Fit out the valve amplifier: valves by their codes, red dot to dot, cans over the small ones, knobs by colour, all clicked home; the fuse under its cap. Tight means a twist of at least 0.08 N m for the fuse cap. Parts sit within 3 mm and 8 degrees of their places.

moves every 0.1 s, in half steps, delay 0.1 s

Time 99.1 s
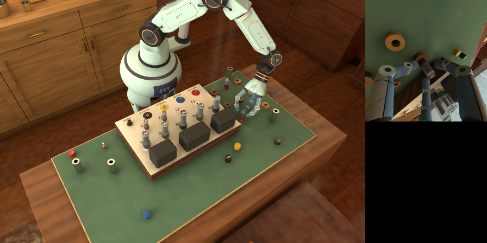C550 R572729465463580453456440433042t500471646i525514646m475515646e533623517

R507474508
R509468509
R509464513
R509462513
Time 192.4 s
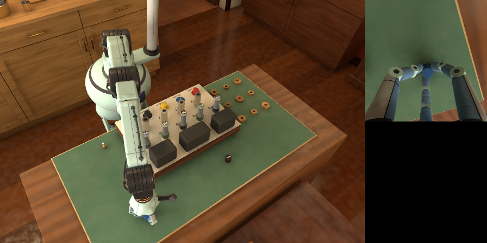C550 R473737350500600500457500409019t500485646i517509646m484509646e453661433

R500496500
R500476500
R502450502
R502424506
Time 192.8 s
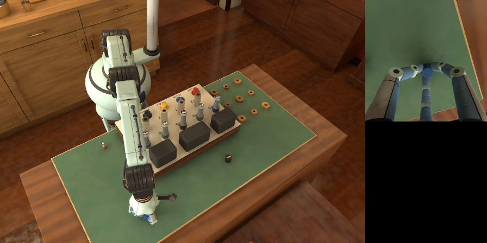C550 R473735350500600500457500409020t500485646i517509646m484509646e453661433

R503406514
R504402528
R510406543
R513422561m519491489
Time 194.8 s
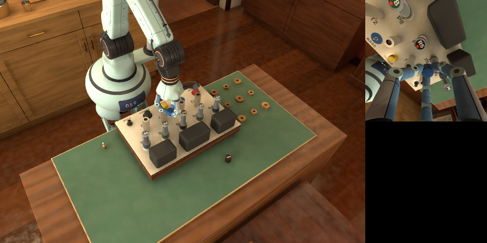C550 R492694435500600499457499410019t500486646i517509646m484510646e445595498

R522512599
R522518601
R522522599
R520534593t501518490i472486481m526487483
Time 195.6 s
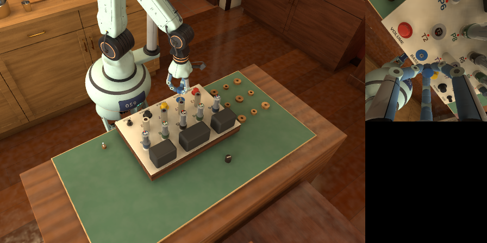C550 R500708475500600499458499409019t500486646i517510646m484510646e440592508

R501538508
R498518502t501515492i475488484m524489486
R500504500t501512495i479490488m520492490
Rt501512495
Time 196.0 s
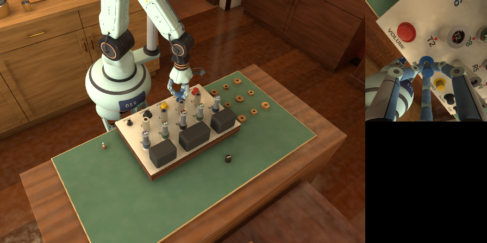C550 R501717478500600500458500409019t500486646i517510646m484510646e445593505

Rt501512494i478490487
Rt501512494m520491489
hold
hold
R500506502
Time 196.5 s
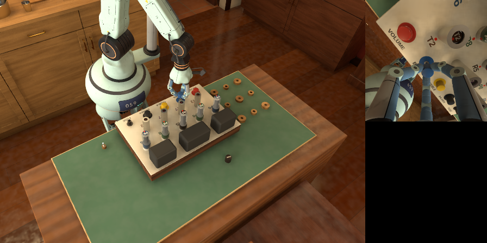C550 R501717478500600500458500409019t500485646i517510646m484510646e445593505

R500514504
R500518502
R500518500
R500512500
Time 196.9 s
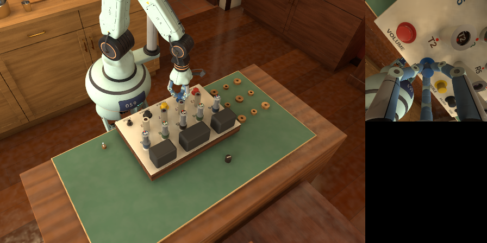C550 R501719478500600500457500409019t500485646i517510646m484510646e447594504

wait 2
R500500500
Rt501513494i477489486m521491488
R500504500
R500508500t501513493i476489485m522491487
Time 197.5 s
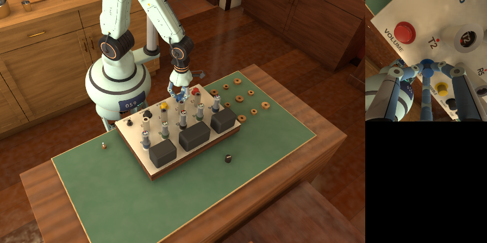C550 R501721478500600500458500409019t500485646i517510646m484510646e448594503

R500516500t501513493
R500524500t501513494m522491488
R500524500t501515493i474488484m524490486
R500528500t500523486i470482480m529482479
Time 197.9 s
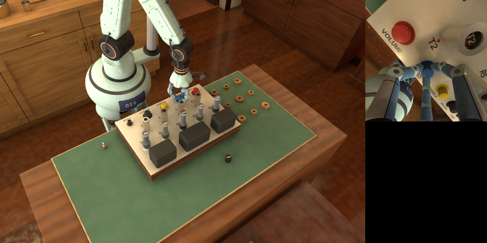C550 R501723478501600500457500409019t500485646i516510645m484510645e450595503

Rt500529481i464479472m535479472
R500524500t500531478i462478468m537478468
Rt500532477i460477466m539478466
Rt500532477i460477465
R500520498m539478465
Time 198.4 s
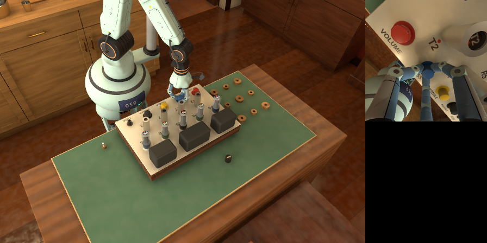C550 R501724479501600500458500409017t500487645i516510645m485509644e450595502

R500508498
R500496498
R500494500
hold
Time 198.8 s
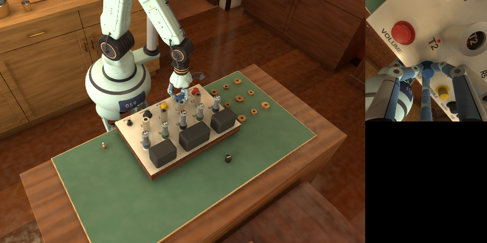C550 R501723478500600500458500409018t500486645i517510645m485508645e450595503

hold
R500498498t500518490i476486486m523487486
R500500498t500501500i499500500m501500500
Rt500498500i501501500m499501500
Rt500497500i503502500m497502500
Rt500491499i506504500m494504500
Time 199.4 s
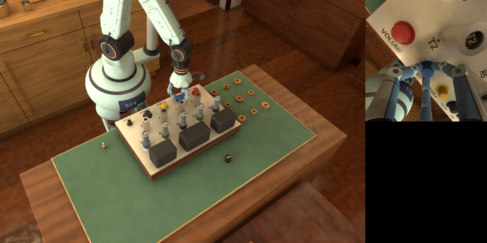C550 R501723478500600500458500409023t500483646i518511646m483510646e450595503

R500496500t500489500i507504501m493505501
R500474500500502500500i504502501m495503501
R494452496500504500500t500497501i501500501m498501501
R469438484500512500500
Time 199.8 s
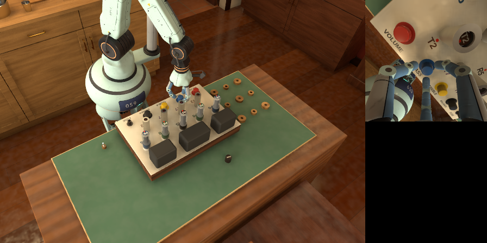C550 R501719478500600500457500410039t500473646i524514646m476514646e448594504

R443440468500522500500
R422458456500524500500
R410478449500524502500
R405492445500526502500
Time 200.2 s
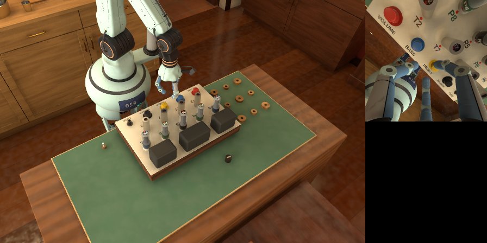C550 R487708471501600500444501417039t500473647i524514647m476514647e435591511

R407500445500526502500
R407504441500526502500
R409506439498524502500
R411510437498524504500
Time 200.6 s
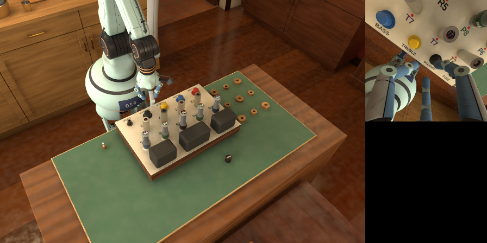C550 R467708458502600501429502430039t500473647i524514647m476514647e432591516

R412514435498524504500
R412518431498526502500
R416520431498526502500
R418524430500524502500
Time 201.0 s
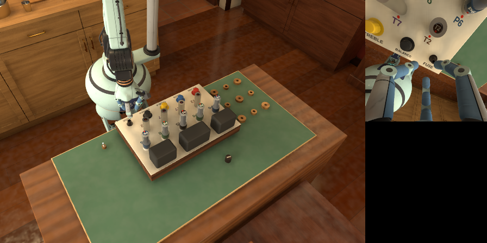C550 R448711444501600500417501445038t500473647i524514647m476514647e436591510

R420526428500524502500
R422532428498524502500
R424540430498526502500
R437552441498524502500
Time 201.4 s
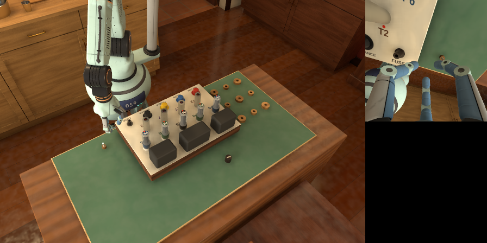C550 R431717429501600500408501461038t500473647i524513647m476514647e436595495

R454560456498520502500
R472554472498512502500
R489538489
R498520498500502502500
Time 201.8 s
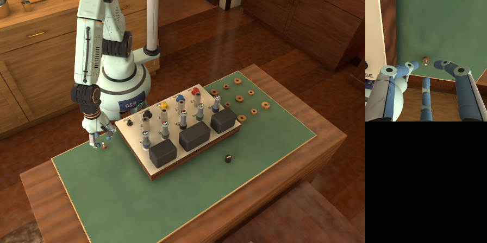C550 R422728421500600500404501472038t500473647i524513647m476514647e433600479

hold
hold
hold
hold
R500512498t500505500i495497500m505497500
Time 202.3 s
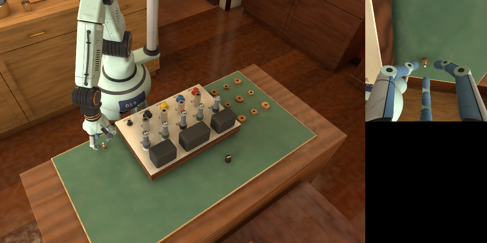C550 R422729421500600500404500473038t500473647i524513647m476514647e433602477

R500524498
R500522498t500505500i495497500m505497500
R500514500t500505500i495497500m505497500
R500508502t500505500i495497500m505497500
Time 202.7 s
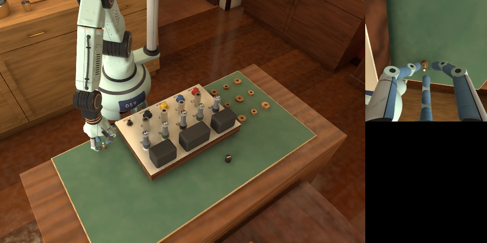C550 R422733420500600501404500473027t500479647i519511647m481511647e433603474

Rt500505500i495497500m505497500
Rt500505500i495497500m505497500
Rt500505500i495497500m505497500
Rt500505500i495497499m505497499
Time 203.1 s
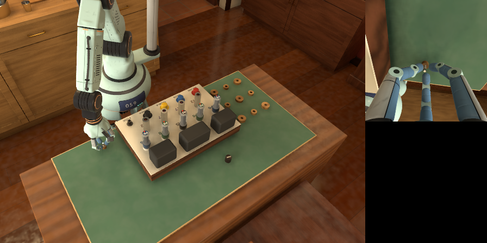C550 R422734421500600500404500473014t500485647i513507647m487508647e433603473

Rt500505500i494497499m505497499
Rt500505500i495497500m505497500
Rt500505500i496498500
Rt500502499i497499498m503499498
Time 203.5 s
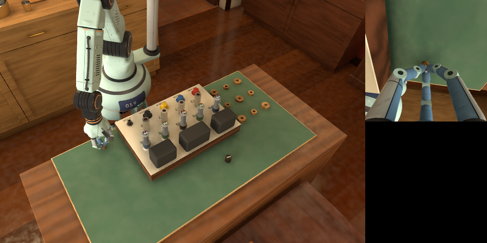C550 R422734421500600500404500473004t500490647i508505647m491505647e433603473

Rt500505497i493496495m507496495
hold
Rt500505497
hold
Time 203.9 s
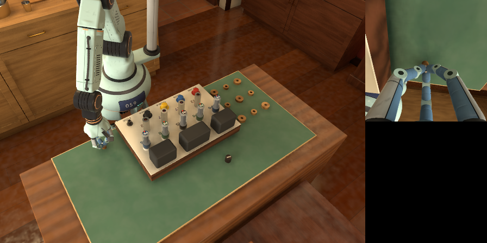C550 R422734421500600500404500473002t500490647i508504646m492505646e433603473

R500498500
R500480500
R502460502
R517444513
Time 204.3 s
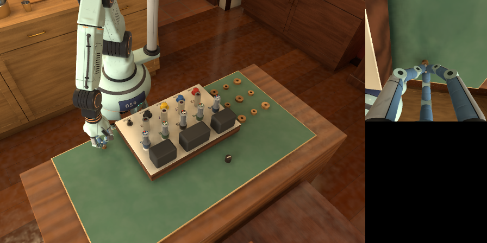C550 R422731421500600500404500473002t500490646i507504646m492505646e433603475

R534436525
R549442540
R560452549
R564460551500500498500
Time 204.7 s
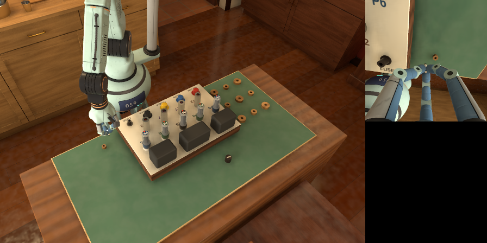C550 R431718427499600500404499473002t500490646i507504646m492505646e436597488

R564464549
R558470547
R552478542
R534492527
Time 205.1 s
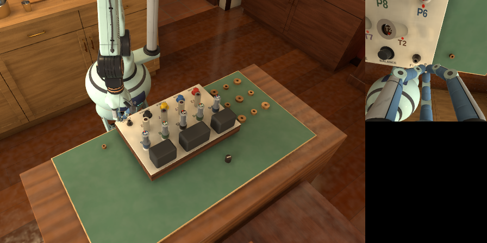C550 R444710438500600499404500473002t500490646i507504646m492505646e437593503

R517506513
R508508503
hold
hold
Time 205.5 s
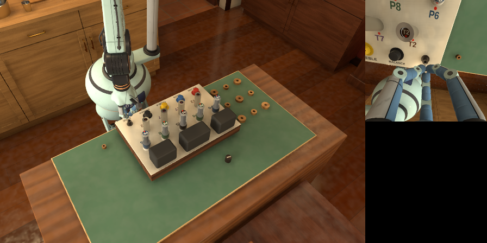C550 R448711441500600500404500473002t500490646i507504646m492505646e437592506

hold
hold
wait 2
R502506502501500508500
R504510502501500514500
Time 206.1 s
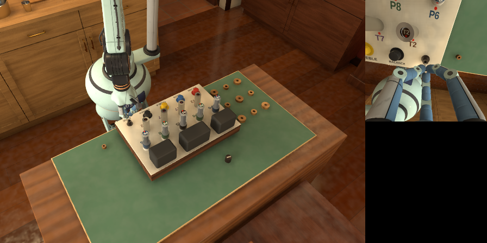C550 R448711441500600500404500473002t500490646i507504646m492505646e437592506

R506510500
R502506498
R500504500
R500504500
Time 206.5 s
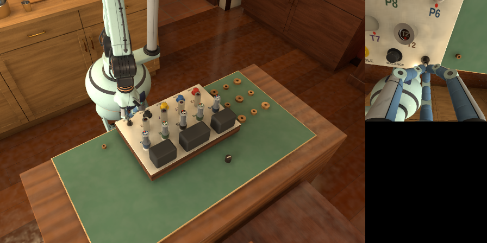C550 R448713441494600500404494473002t500490646i507504646m492505646e438592504

R500506500
R500506500i494497497m506495496
R500506500
hold
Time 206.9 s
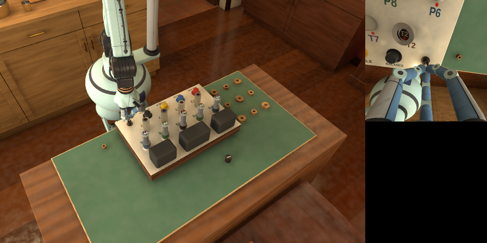C550 R448714441494600500404495473002t500490647i507504646m492504646e438593503

R500502500
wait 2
R500504500
R500510500
R500512500500500502500
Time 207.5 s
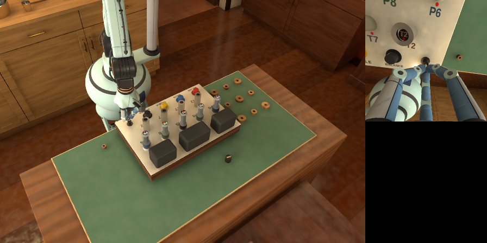C550 R448715441494600500404495473002t500490647i508504646m492504646e438593502

R500512500
R500510500
R500508500
hold
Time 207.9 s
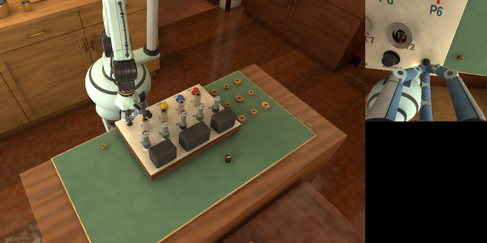C550 R448717441493600500404494473002t500490647i508504646m492504646e439593500

R500502500
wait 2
Rt500504498i496497497m505497497
Rt500501499i499499499m502499499
Rt500499500i501501500m499501500
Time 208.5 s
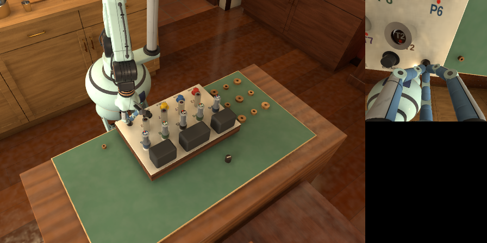C550 R448718441493600500404494473002t500490647i508504646m492504646e439593500

Rt500497500i503502500m497502500
Rt500495500i504503500m495502500
Rt500484500i514508500m486508500
Rt500481500i517510500m483510500
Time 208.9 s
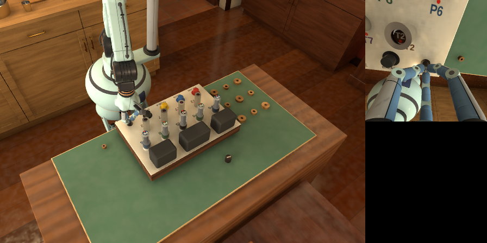C550 R448718441493600500404494473009t500487647i510506646m489506646e439593500

hold
hold
hold
hold
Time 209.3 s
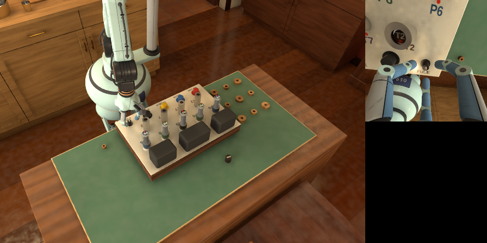C550 R448718441493600500404494473045t500469647i526515646m473515646e439593500

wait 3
R500496500500498500500
R502476500500494500500
R508454497500486498500
R529438488502472498500
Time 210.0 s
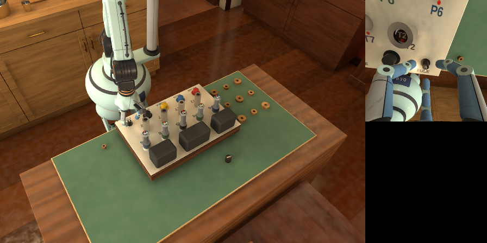C550 R449716441493600500405494471047t500468647i527515646m472516646e439593501

R552430476504458500500
R573440464504454500500
R585458459502454498500
R591470461502452498500
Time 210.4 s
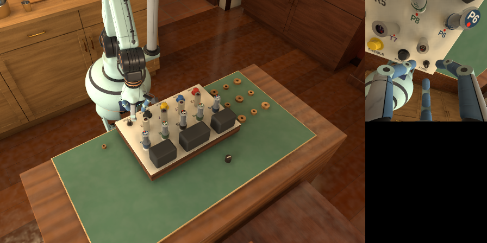C550 R459702436494600500416495446047t500468647i527515646m472516646e439592504

R595474460504452498500
R597478460504452496500
R597484462502452496500
R599490464502452498500
